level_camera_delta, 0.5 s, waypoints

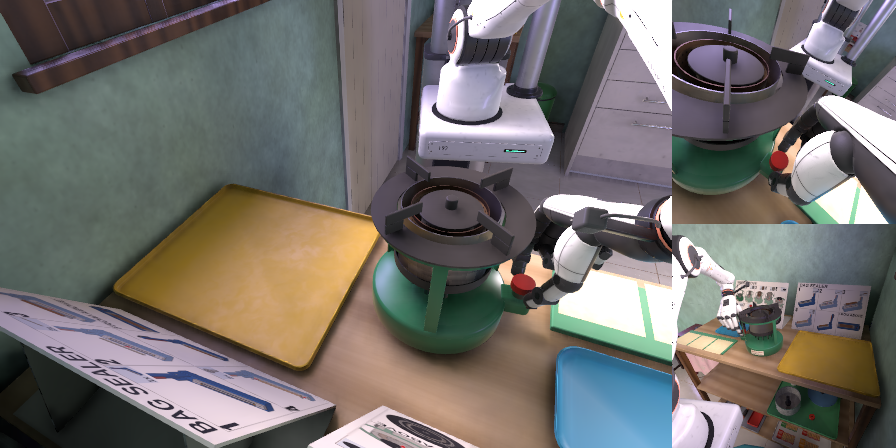R 252 437 358, -24 97 3, 9 0 100, 18, tips 20 39 176, 24 95 178, 9 62 100, -14 58 89, -30 57 80. Base. Camera 527, -4 65 76, 100 6 0

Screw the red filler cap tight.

R500500500500500500482t487519500i513482498m500500499r500500499l500500500 B500500500
